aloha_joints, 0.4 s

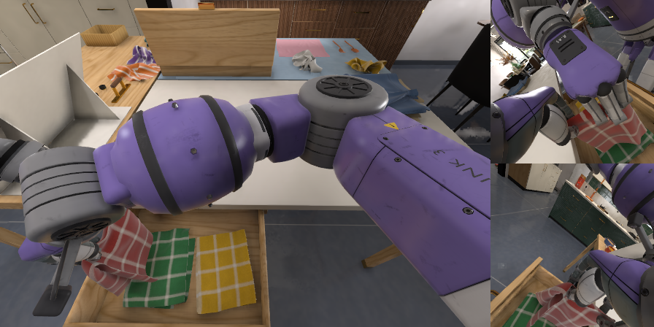R joints 113 -10 -93 107 62 -58 31, 267 263 902, 5 0 -100, -1 100 0, 1, tips 15 43 122, 21 58 125, 4 59 125, -12 55 122. L joints 125 89 -104 123 118 -62 -66, 353 262 902, 4 0 -100, 0 100 0, 3, tips 16 -41 122, 20 -58 124, 4 -59 124, -12 -56 122. Torso joints 377. Base. Head 0 50. Camera 180 0 1252, 64 0 -77, 0 -100 0
[2.186, 1.560, -1.808, 2.155, 2.062, -1.088, -1.160, 0.03, 0.016, -0.041, 0.122, 0.020, -0.058, 0.124, 0.004, -0.059, 0.124, -0.012, -0.056, 0.122, 1.978, -0.167, -1.627, 1.864, 1.087, -1.020, 0.542, 0.01, 0.015, 0.043, 0.122, 0.021, 0.058, 0.125, 0.004, 0.059, 0.125, -0.012, 0.055, 0.122, 0.377, 0.000, 0.000, 0.000, -0.002, 0.872]

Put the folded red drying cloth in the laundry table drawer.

[2.125, 1.551, -1.867, 2.131, 2.029, -0.997, -1.234, 0.00, 0.017, -0.047, 0.120, 0.021, -0.053, 0.123, 0.004, -0.057, 0.124, -0.012, -0.056, 0.122, 1.808, -0.169, -1.626, 1.834, 0.960, -1.076, 0.478, 0.00, 0.016, 0.050, 0.120, 0.021, 0.052, 0.123, 0.004, 0.056, 0.124, -0.012, 0.055, 0.122, 0.377, 0.000, 0.000, 0.000, 0.000, 0.869]
